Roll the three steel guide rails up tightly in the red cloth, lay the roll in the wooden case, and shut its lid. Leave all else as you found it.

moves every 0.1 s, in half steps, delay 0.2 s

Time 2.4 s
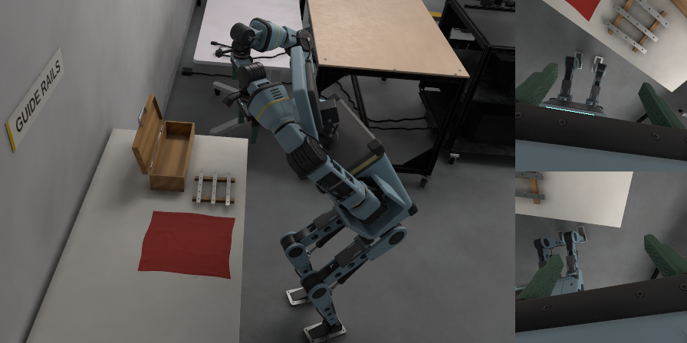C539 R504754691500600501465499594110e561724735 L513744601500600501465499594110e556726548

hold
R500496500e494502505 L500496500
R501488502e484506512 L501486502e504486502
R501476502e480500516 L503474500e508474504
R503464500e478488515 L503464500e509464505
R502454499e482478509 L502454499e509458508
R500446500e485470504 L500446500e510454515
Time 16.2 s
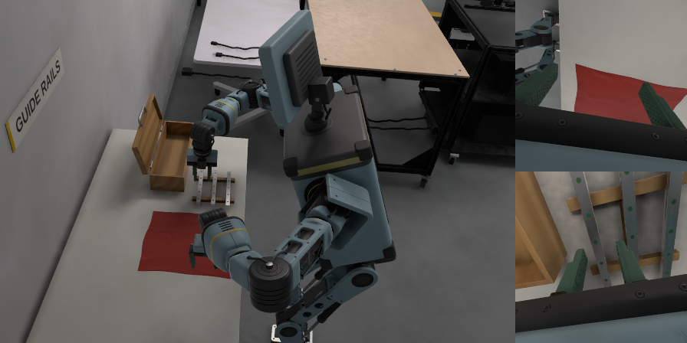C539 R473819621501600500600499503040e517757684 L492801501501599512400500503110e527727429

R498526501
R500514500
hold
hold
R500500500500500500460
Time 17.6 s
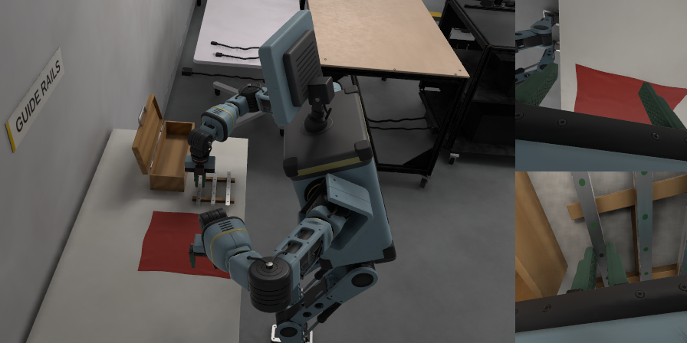C539 R472827621501600500600499503015e517760683 L492801501501599512400500503110e527727429

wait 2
R500484500
R504472499
R524472499
R550484499
R562494497500502500500
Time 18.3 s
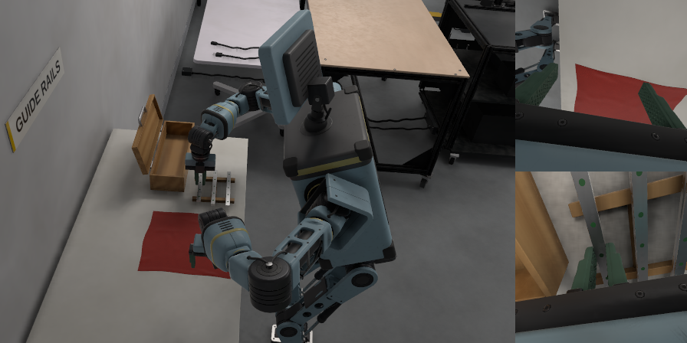C539 R472824621501600500600499503014e517759683 L491801501501599512400500503110e527727429

R559504497e521498519
R537508499e512498511
R513508500 Le498492501
hold
R499502498500500500517
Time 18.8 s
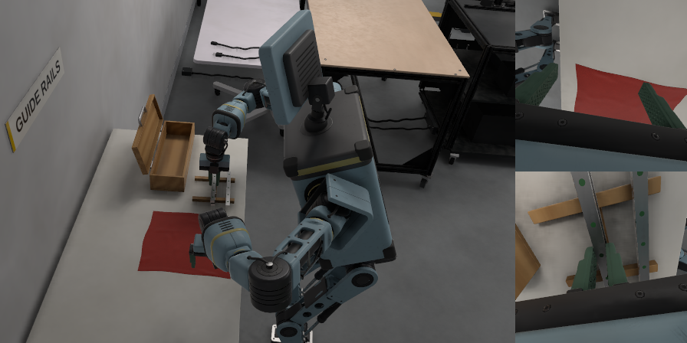C539 R486823621500600500600500502014e522758688 L492801501501599512400500503110e527727429

hold
hold
hold
R501502502
R501510502
R500520500
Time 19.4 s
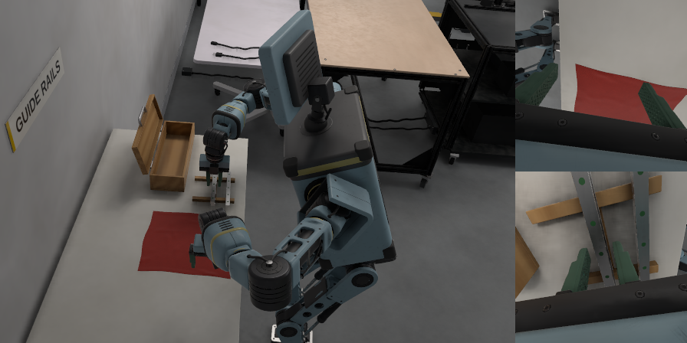C539 R486824621500600500600500502031e522759688 L492801501501599512400500503110e527726429

R500516500
hold
R500500500
R500500500500500500468
hold
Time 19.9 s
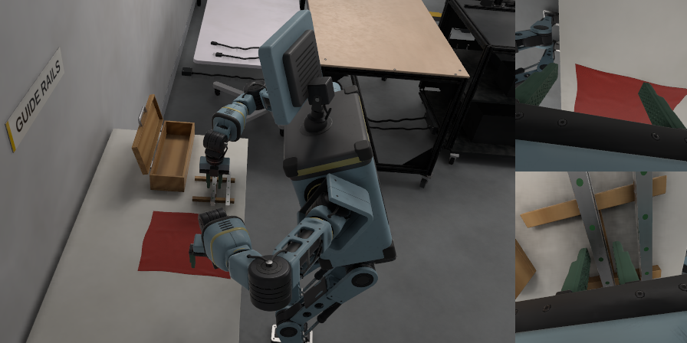C539 R486827621501600500600499502031e522760687 L492801501501599512400500503110e527726429

hold
hold
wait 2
R500486500
R504472499
R524470499
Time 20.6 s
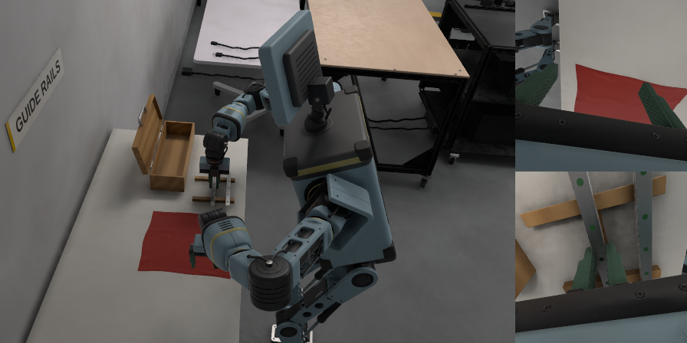C539 R486827621501600500600499502015e522760687 L492801501501599512400500503110e527726429

R550480499
R563494499 L502500499
R559502497
R536506497
R513506500
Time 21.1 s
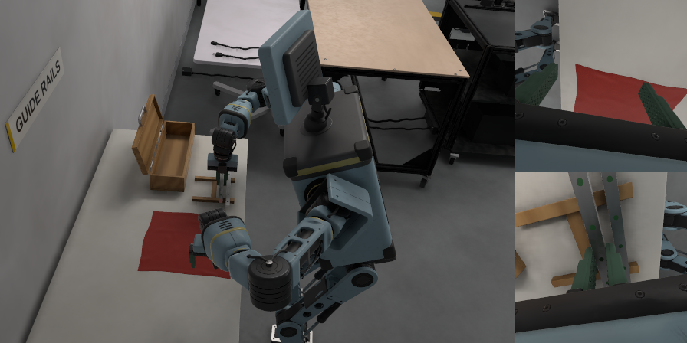C539 R495822621500600500600500502015e526759691 L492801501501599512400500503110e527726429

hold
R500502500500502500517
hold
R500500500500500500500
R500500500
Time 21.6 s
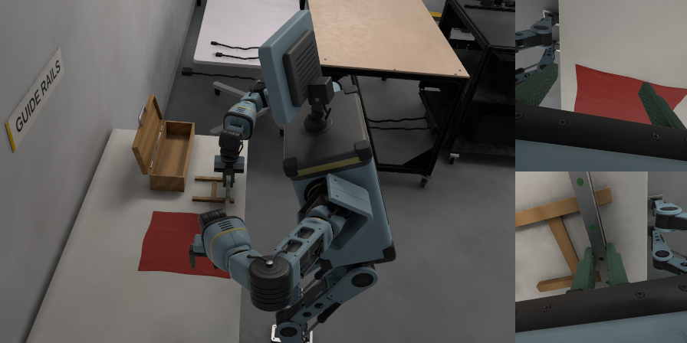C539 R499824620500600500600500502023e527759691 L492801501501599512400500503110e527726429

R500502500
R500512500
R500522500
R500518500
hold
hold
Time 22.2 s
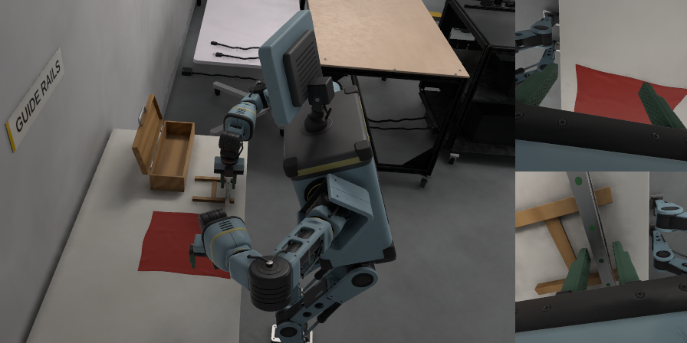C539 R499826620500600500600500502032e527761691 L492801501501599512400500503110e527726429

R500500500500500500468
hold
hold
hold
hold
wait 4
